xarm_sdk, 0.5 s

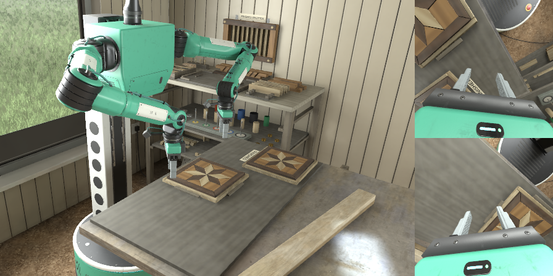R 426 -195 852, 0 0 -100, -71 71 0, 60. L 375 246 852, 0 0 -100, -71 71 0, 60. Base. Camera 1193 -1166 1511, -50 78 -39, 83 56 5
right.set_servo_cartesian([425.6, -195.1, 851.6, -179.8, 0.0, -135.1])
right.set_gripper_position(466)
left.set_servo_cartesian([375.5, 245.6, 851.9, -180.0, 0.1, -135.1])
left.set_gripper_position(466)
base.move(0.0, 0.0, 0.0)

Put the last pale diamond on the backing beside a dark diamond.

finish()
